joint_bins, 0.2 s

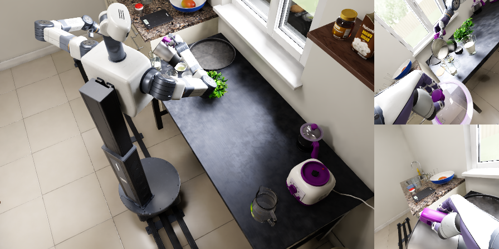R joints 51 11 -68 80 36 -27 78, 604 176 1057, -5 82 -57, 99 12 10, 0, tips 15 40 122, 21 53 124, 5 45 120, -11 47 118, -28 48 107. L joints 74 94 -100 89 144 -42 -82, 440 508 1028, 12 -10 -99, -72 67 -16, 12, tips 16 -26 123, 24 -58 128, 3 -49 124, -12 -47 122, -28 -49 109. Torso joints 849. Base. Camera -626 -893 2359, 47 37 -80, 57 -82 -5

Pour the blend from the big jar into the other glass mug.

129 127 128 129 124 123 129 0 128 128 128 128 128 128 128 128 128 128 128 128 128 128 128 128 128 128 128 128 128 128 0 128 128 128 128 128 128 128 128 128 128 128 128 128 128 128 128 128 128 128
